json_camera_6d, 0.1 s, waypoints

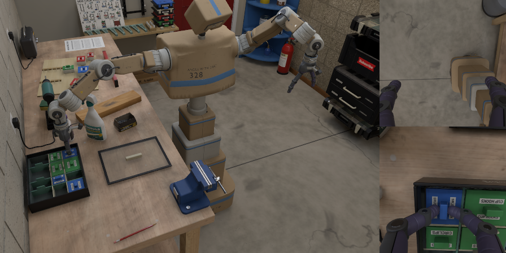R -570 114 1474, -3 78 63, 40 58 -71, 10, tips 0 -12 145, 0 15 145. L 558 -196 1557, -2 77 63, -91 24 -33, 126, tips 0 75 146, 0 -74 147. Base. Camera 1965, 2 -78 -63
{"right": {"position": [-0.570, 0.114, 1.474], "rotation": [0.917, -0.231, 0.325, 0.398, 0.585, -0.707], "gripper": 0.010, "thumb": [0.000, -0.012, 0.145], "index": [0.000, 0.015, 0.145]}, "left": {"position": [0.558, -0.196, 1.557], "rotation": [0.410, 0.585, -0.700, -0.912, 0.242, -0.331], "gripper": 0.126, "thumb": [0.000, 0.075, 0.146], "index": [0.000, -0.074, 0.147]}, "base": [0.000, 0.000, 0.000]}

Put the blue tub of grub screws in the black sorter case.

{"right": {"position": [-0.569, 0.105, 1.467], "rotation": [0.917, -0.232, 0.324, 0.398, 0.585, -0.707], "gripper": 0.012, "thumb": [0.000, -0.015, 0.145], "index": [0.000, 0.015, 0.146]}, "left": {"position": [0.558, -0.196, 1.557], "rotation": [0.410, 0.584, -0.701, -0.912, 0.242, -0.332], "gripper": 0.126, "thumb": [0.000, 0.075, 0.146], "index": [0.000, -0.074, 0.147]}, "base": [0.000, 0.000, 0.000]}
